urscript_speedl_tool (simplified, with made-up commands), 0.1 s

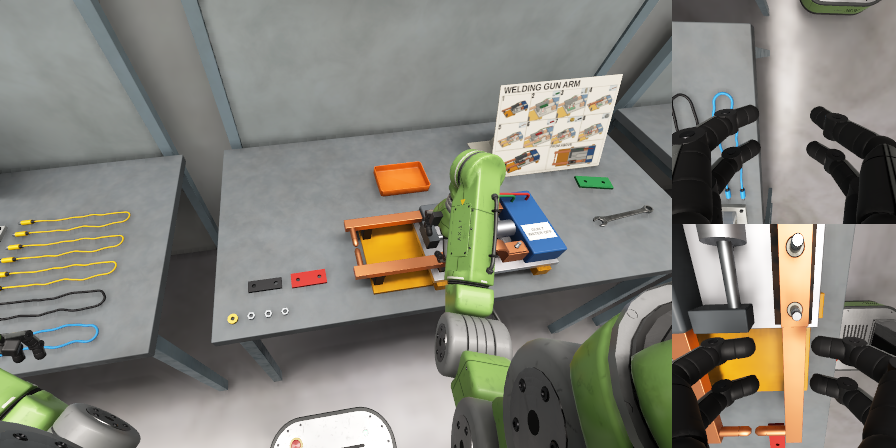R 259 678 421, -1 100 0, 16 0 -99, 43, tips 19 -30 130, 18 30 130, -18 30 130, -18 -30 130. L -568 624 114, 0 100 0, 15 0 -99, 45, tips 18 31 147, 18 -30 147, -18 -30 147, -18 30 147. Base. Head -9 54. Camera 808, 0 81 58, 100 0 0

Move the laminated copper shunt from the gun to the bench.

right: speedl(in_tool([0.288, 0.023, -0.015, 0.00, 0.00, 0.00]), a=5)
right: rq_move(169)
right: set_thumb([0.000, 0.000, 0.000])
right: set_index([0.000, 0.000, 0.000])
right: set_middle([0.000, 0.000, 0.000])
right: set_ring([0.000, 0.000, 0.000])
left: speedl(in_tool([0.003, -0.001, -0.002, 0.00, 0.00, 0.00]), a=5)
left: rq_move(163)
left: set_thumb([0.000, 0.000, 0.000])
left: set_index([0.000, 0.000, 0.000])
left: set_middle([0.000, 0.000, 0.000])
left: set_ring([0.000, 0.000, 0.000])
set_base([0.000, 0.000, 0.00])
set_head([0.00, 0.00])
